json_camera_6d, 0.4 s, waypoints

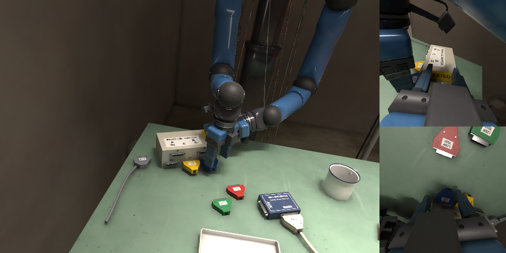R 87 100 884, -12 84 53, -69 31 -65, 65. L 69 20 939, -96 25 -13, -25 -52 82, 50. Camera 584, 10 -85 -51
{"right": {"position": [0.087, 0.100, 0.884], "rotation": [0.712, 0.442, -0.545, -0.692, 0.314, -0.650], "gripper": 0.065}, "left": {"position": [0.069, 0.020, 0.939], "rotation": [-0.132, -0.818, -0.560, -0.248, -0.520, 0.817], "gripper": 0.050}}

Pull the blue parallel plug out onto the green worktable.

{"right": {"position": [0.078, 0.115, 0.896], "rotation": [0.712, 0.446, -0.542, -0.693, 0.317, -0.648], "gripper": 0.065}, "left": {"position": [0.067, 0.035, 0.951], "rotation": [-0.179, -0.804, -0.568, -0.246, -0.522, 0.817], "gripper": 0.050}}
